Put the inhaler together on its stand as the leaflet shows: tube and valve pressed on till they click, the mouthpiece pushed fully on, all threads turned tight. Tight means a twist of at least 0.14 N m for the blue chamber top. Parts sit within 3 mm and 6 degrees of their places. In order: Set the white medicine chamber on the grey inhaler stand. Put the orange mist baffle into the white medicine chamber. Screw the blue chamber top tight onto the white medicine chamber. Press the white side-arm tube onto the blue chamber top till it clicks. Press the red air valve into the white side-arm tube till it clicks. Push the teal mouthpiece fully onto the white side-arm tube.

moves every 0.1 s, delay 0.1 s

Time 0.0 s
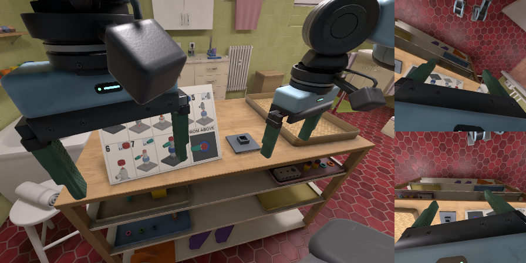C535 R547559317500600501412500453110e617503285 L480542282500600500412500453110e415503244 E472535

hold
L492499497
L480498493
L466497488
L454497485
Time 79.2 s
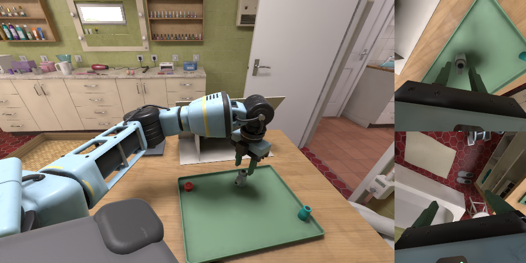C532 R599561203501600500433500574110e585504127 L538602348500600500559500419042e462559345 E548532

L500507500
hold
hold
L500500500500500500460
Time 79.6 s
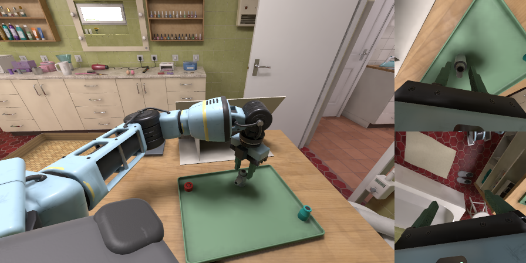C532 R599561203501600500433500574110e585504127 L538606348500600499559500420042e462561345 E548532

L500500500500500500460
L500500500500500500462
hold
hold
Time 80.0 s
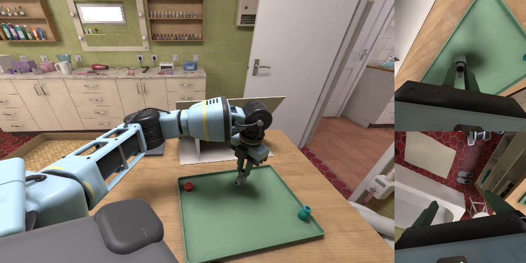C532 R599561203501600500433500574110e585504127 L538606348500600499559500420019e462561345 E548532

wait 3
L500487500
L499473500500501500500
L494461500500504500500
L485458501500508500500e489476503
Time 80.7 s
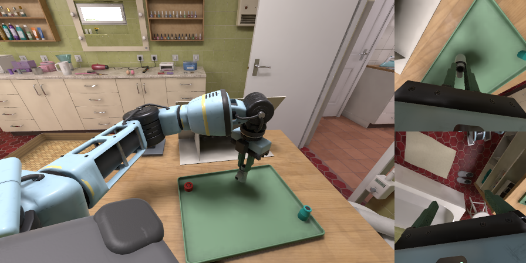C532 R599561203501600500433500574110e585504127 L538598348500600500558500419019e462558345 E548532

L469467502500517500500e471477505
L454481503500526500500e456486505
L447490504499530500500
L447490506499530500500
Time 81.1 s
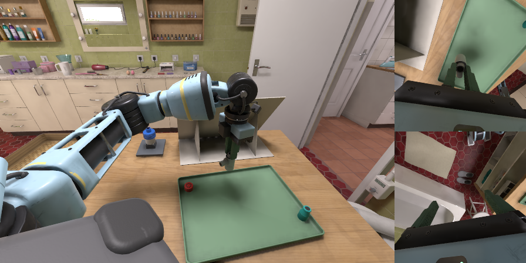C532 R599562203501600500433500574110e585504127 L523586349500600501532501405019e450551347 E548532

L447492507499531501500
L447492508500532501500
L448491511500532500500
L448491513499532500500
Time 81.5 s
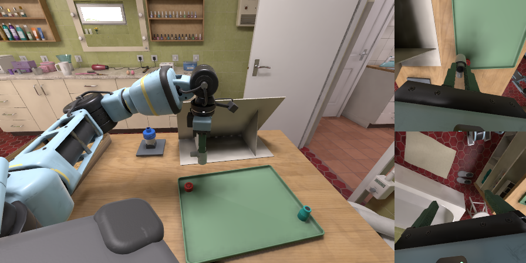C532 R599562203501600500433500574110e585504127 L500583352501600501485501401019e428550345 E548532

L449491515499533501500
L450491517500533501500
L451491521500533500500
L453491524500533500500
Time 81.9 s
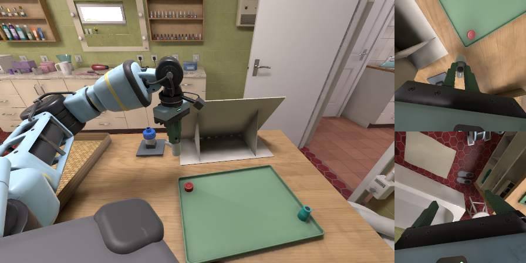C532 R599562203501600500433500574110e585504127 L477579359501600500440501420019e409549338 E548532

L455491528500534500500
L458491532501534500500
L462491537501532500500
L467492541501531501500
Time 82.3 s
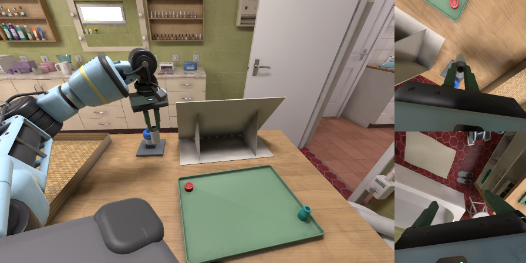C532 R599562203501600500433500574110e585504127 L456574374502600500407502464019e398548331 E548532

L475493546501529501500
L483494548501526501500
L488498545501522500500
Re500501500 L492504538501517500500e521496511
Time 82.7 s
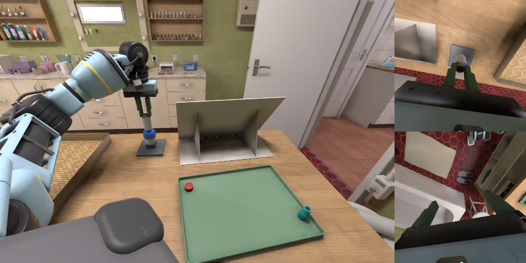C532 R599562203501600500433500574110e585504127 L448572391502600500400502499019e402548334 E548532

L495511524501511501500
L498514511501505501500
L500510504
hold
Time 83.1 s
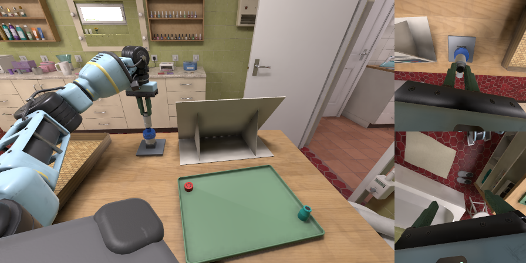C532 R599561203501600500433500574110e585504127 L445576400501600500401501512019e408547337 E548532

L501500500
hold
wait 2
L500501501
L499502501500501499500
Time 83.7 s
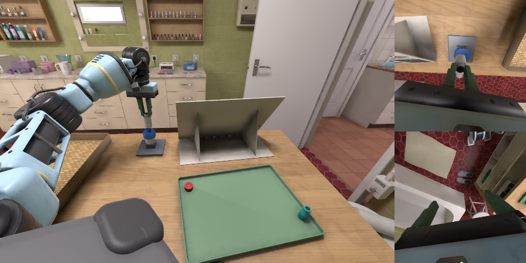C532 R599561203501600500433500574110e585504127 L445576400501600501401501512019e408548337 E548532

L498503501
L498503501
L499504500
L499505500
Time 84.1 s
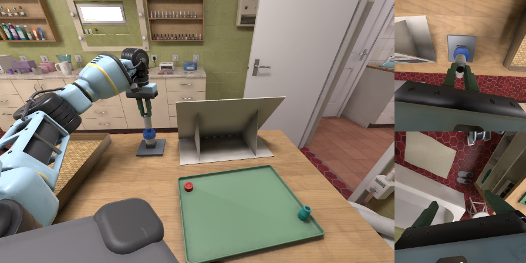C532 R599561203501600500433500574110e585504127 L445577401502600501401502513019e407548337 E548532

L499505500
L500505500
L500505500
L500505500
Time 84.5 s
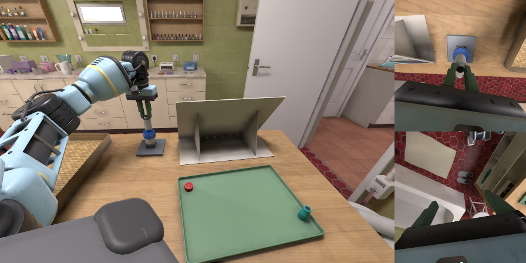C532 R599561203501600500433500574110e585504127 L445580401502600501401502513019e407548337 E548532

L500506500
L500506500
hold
hold
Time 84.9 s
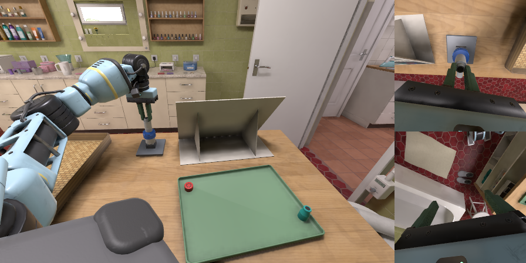C532 R599561203501600500433500574110e585504127 L445582401502600501401502513019e406549336 E548532

hold
L500501500
L500503500
L500504500
L500506500
L500508500500500500500
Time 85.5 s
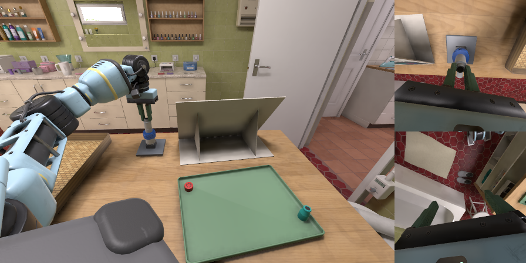C532 R599561203501600500433500574110e585504127 L445582401502600501401502513019e406549337 E548532

L500510500
L500512501
L500513501
L500501501
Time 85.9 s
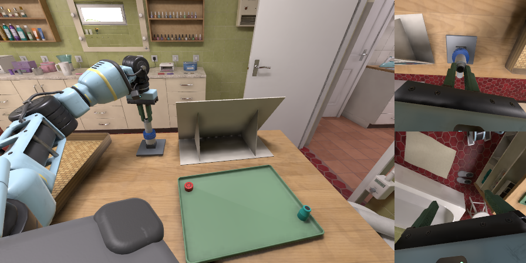C532 R599562203501600500433500574110e585504127 L445583401502600502401502513019e405549337 E548532

hold
hold
hold
hold
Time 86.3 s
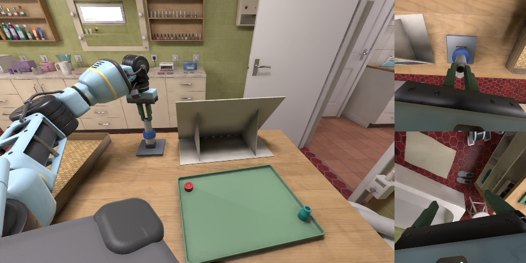C532 R599561203501600500433500574110e585504127 L445583401502600501401502513019e405549336 E548532

hold
L500500500
L500499500
hold
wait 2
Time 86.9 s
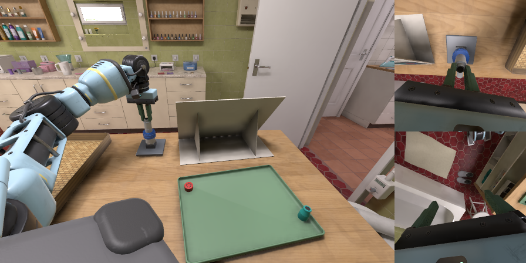C532 R599561203501600500433500574110e585504127 L445583401502600501401502513019e405549336 E548532

L500501500500500500516
hold
hold
hold
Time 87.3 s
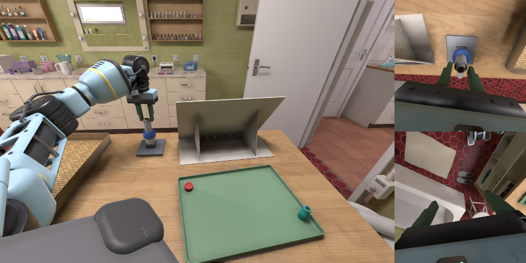C532 R599561203501600500433500574110e585504127 L445583401502600501401502513035e405549336 E548532

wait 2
L501488499500499500500
L502478496500497500511
L507483481500486500500
L514495466499474500500
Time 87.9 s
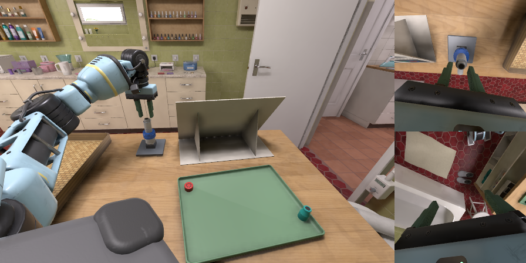C532 R599561203501600500433500574110e585504127 L445577399502600501400502508042e406548337 E548532

L519505459499467500500
L523511457499464500500
L528514457499463500500
L531514458499462500500
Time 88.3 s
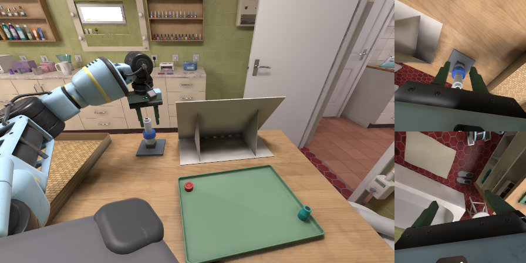C532 R599561203501600500433500574110e585504127 L454579381501600501409502460046e399549332 E548532

L533514459499461500500
L534514460499461500500
L535515461499461500500
L537515462499462499500
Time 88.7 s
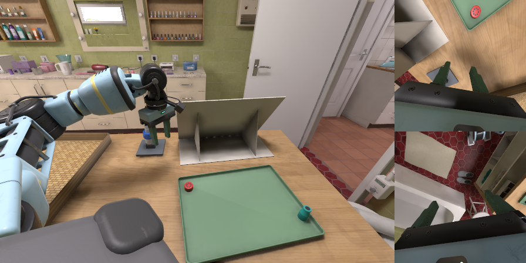C532 R599561203501600500433500574110e585504127 L469585364500600501446501416046e400549333 E548532

L538514463499462499500e519503512
L537513464499462500500e524502513
L533515469500466500500e524504512
L527518474500472500500e523505510
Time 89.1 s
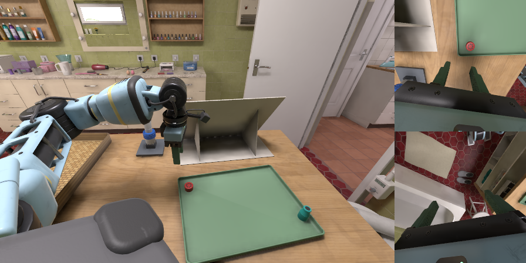C532 R599561203501600500433500574110e585504127 L485592348500600500499500400046e408551338 E548532

L517519484499482500500
L508518493500491500500
L503513497
L501505499
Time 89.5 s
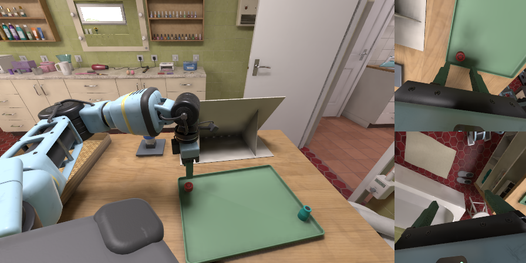C532 R599561203501600500433500574110e585504127 L491600342499600500522500402046e415554341 E548532

hold
hold
hold
L499508501
L499518501
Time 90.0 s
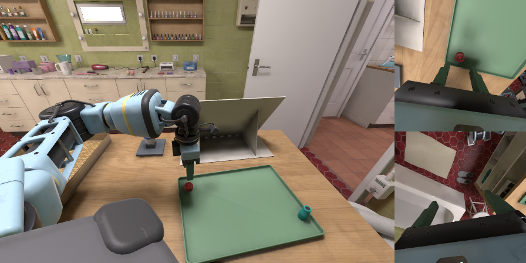C532 R599561203501600500433500574110e585504127 L491600342500600500522500402046e415554341 E548532

L499525500
L499527500500500499500
L499527500
L499524500
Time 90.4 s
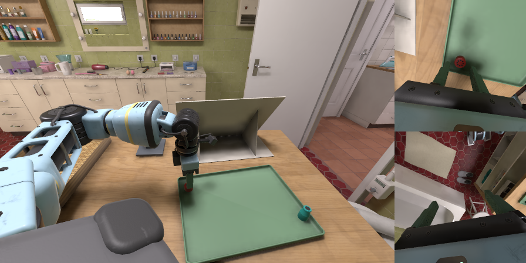C532 R599561203501600500433500574110e585504127 L491611342500600500522500402046e414556340 E548532

L500520500
L500515500
L500508500
hold
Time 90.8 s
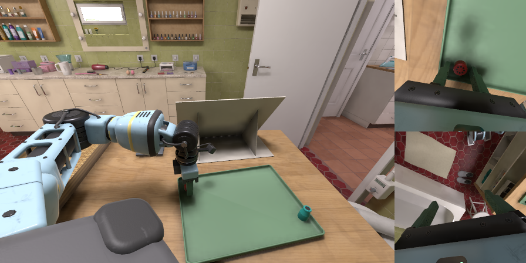C532 R599561203501600500433500574110e585504127 L491619342500600500522500402046e414558340 E548532

hold
L500500500500500500460
L500500500500500500460
L500500500500500500462
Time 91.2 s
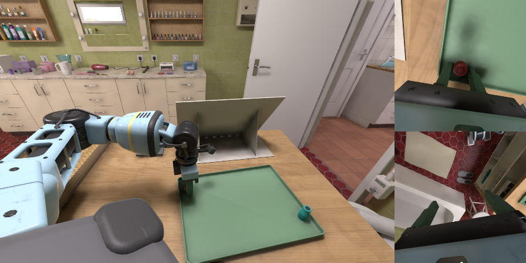C532 R599561203501600500433500574110e585504127 L491619342501600500522500402031e414559340 E548532

hold
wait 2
L500487500
L500473500
L497461503
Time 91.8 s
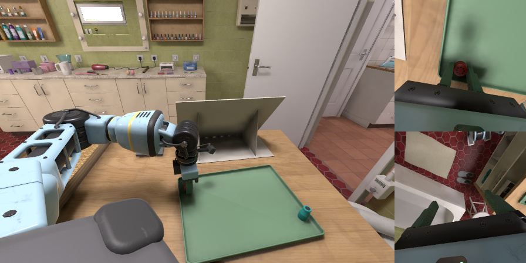C532 R599561203501600500433500574110e585504127 L491617342501600500522500402030e414558340 E548532

L492454508
L482457517
L473465526
L468471531
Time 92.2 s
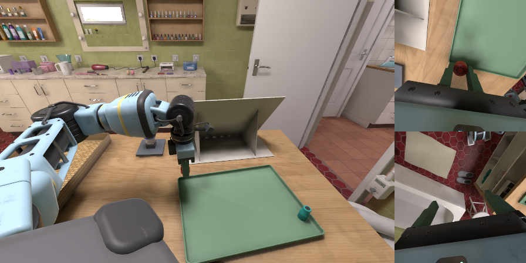C532 R599561203501600500433500574110e585504127 L487599346501600500522500402030e410553339 E548532

L466473532
L466474533
L467475534
L468476536
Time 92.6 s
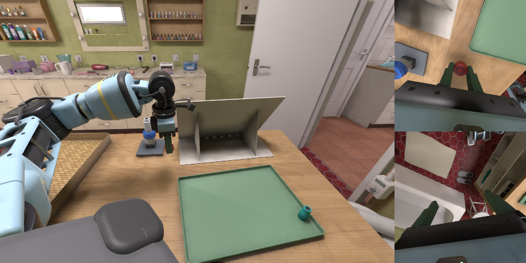C532 R599561203501600500433500574110e585504127 L472587360501600500522500402030e402550334 E548532

L468477537
L469479539
L470481540500500501500
L472485542e511496508
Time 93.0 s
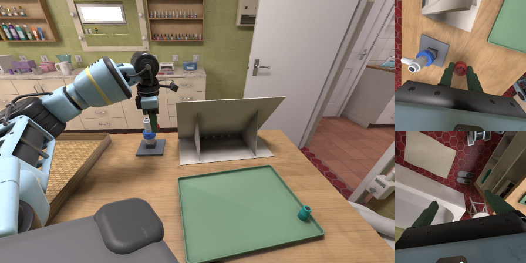C532 R599561203501600500433500574110e585504127 L458576376501600500522500402030e400549333 E548532

L474489544e515495509
Re499498500 L480499542e517496510
L486508536
L492514524
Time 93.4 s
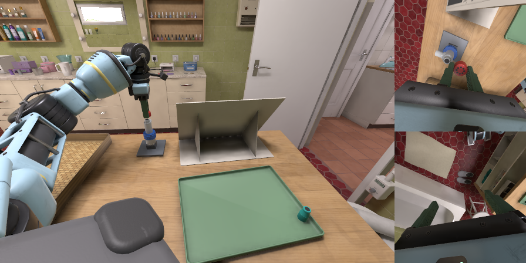C532 R599562203501600500433500574110e585504127 L447573394501600499522499402030e406548337 E548532

L497516511
L500511504
hold
hold
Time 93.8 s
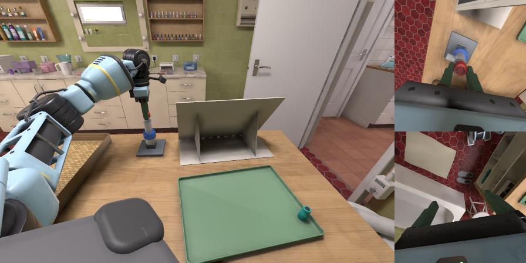C532 R599562203501600500433500574110e585504127 L445578401500600500522500402030e408549338 E548532

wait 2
L500501500
L499502499
L499503499
L499503499
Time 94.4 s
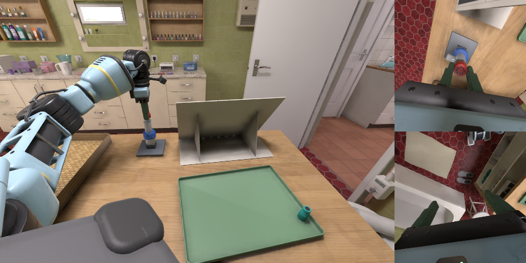C532 R599562203501600500433500574110e585504127 L445579401500600500522500402030e408549338 E548532

L499503499
L499504500
L499505500
L499505500
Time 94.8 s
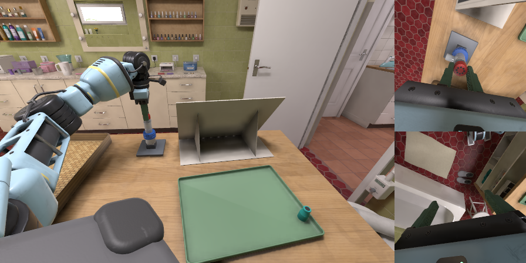C532 R599562203501600500433500574110e585504127 L445580400500600500522500402030e407549337 E548532

L500503500
hold
hold
L500503500
L500505500
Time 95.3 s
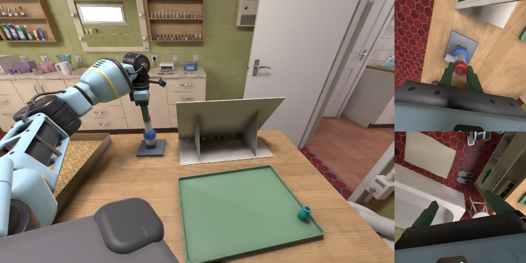C532 R599562203501600500433500574110e585504127 L444581401500600500522500402030e407549337 E548532

L500506500
L500508500
L500509500
L500510500
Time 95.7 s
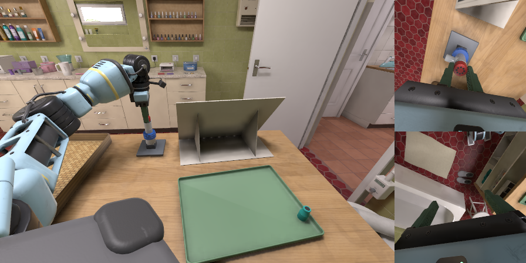C532 R599562203501600500433500574110e585504127 L444582401501600500522500402030e406550337 E548532

L500511501
L500511501
L500512500
L500514500
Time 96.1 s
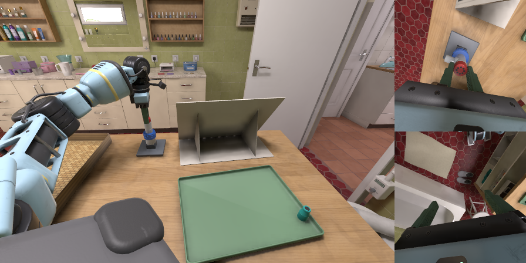C532 R599562203501600501433500574110e585504127 L444584401501600501522501402030e406550337 E548532

L500501502499500500500
hold
L500502501
hold
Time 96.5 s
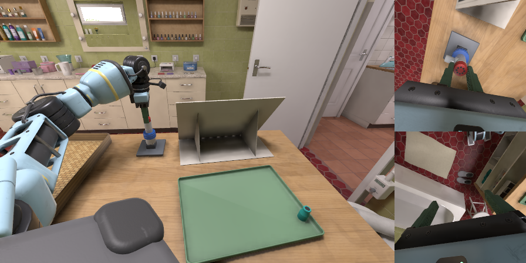C532 R599562203501600500433500574110e585504127 L444583401501600500522500402030e406550336 E548532

hold
hold
L500500500
L500499500
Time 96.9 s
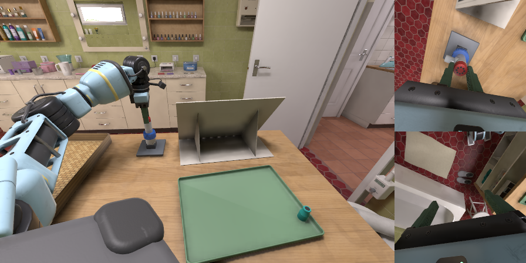C532 R599562203501600500433500574110e585504127 L444583401501600500522500402030e406550337 E548532

hold
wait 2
L501500499
L501501499500500500516
L500501500
